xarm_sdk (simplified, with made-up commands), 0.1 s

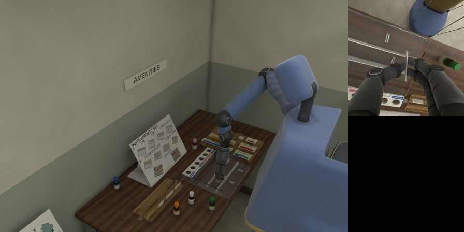R 461 -263 101, -1 9 -100, -26 96 9, 0, tips 0 -10 176, 15 9 178, -15 10 178. Base. Camera -95 1083 1365, 47 -72 -52, -84 -55 0
arm.set_servo_cartesian([461.3, -263.1, 100.7, 175.1, 0.8, -165.0])
arm.set_gripper_position(0)
arm.move_thumb(0.0, -9.8, 176.0)
arm.move_index(15.2, 9.4, 178.1)
arm.move_middle(-15.2, 9.6, 177.6)
base.move(0.0, 0.0, 0.0)

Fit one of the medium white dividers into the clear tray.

arm.set_servo_cartesian([433.3, -308.9, 97.4, 175.2, 0.3, -174.0])
arm.move_thumb(0.0, 10.7, 164.6)
arm.move_index(15.2, -8.1, 170.2)
arm.move_middle(-15.2, -5.9, 170.2)
